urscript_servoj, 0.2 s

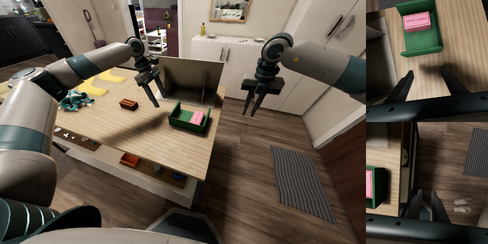R joints 96 37 -82 102 -84 102 -104, 598 -198 125, -1 -4 -100, -18 -98 4, 24. L joints 91 46 -81 90 106 -88 -56, 641 235 102, -6 -33 -94, -98 19 -1, 76. Torso joints 530. Base. Camera 135 16 496, 68 13 -72, 19 -98 0
servoj([1.6683, 0.6537, -1.4376, 1.7742, -1.4658, 1.7842, -1.8218]) # right
rq_move(208) # right
servoj([1.5797, 0.8069, -1.4124, 1.5720, 1.8574, -1.5363, -0.9832]) # left
rq_move(103) # left
set_torso([0.530])
set_base([0.000, 0.000, 0.0000])

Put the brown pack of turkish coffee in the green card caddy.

servoj([1.6707, 0.6528, -1.4367, 1.7730, -1.4639, 1.7864, -1.8220]) # right
servoj([1.6102, 0.8632, -1.4415, 1.5251, 1.8005, -1.6120, -1.0809]) # left
set_torso([0.529])
set_base([0.000, 0.000, 0.0001])
